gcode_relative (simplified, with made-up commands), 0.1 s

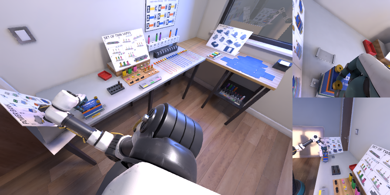R 534 -303 102, 0 -4 -100, 71 -70 3, 6, tips 11 32 125, 19 61 126, 7 45 69, -10 42 62, -21 41 56. Base. Head -69 47. Camera 38 -78 647, 22 -63 -74, -93 -36 3

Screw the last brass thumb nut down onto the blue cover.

G91 G1 X0.0 Y0.0 Z0.0 A0.0 B0.0 C0.0 S0.0
M100 (thumb) -1.4 -7.9 2.0
M100 (index) -1.9 7.7 2.5
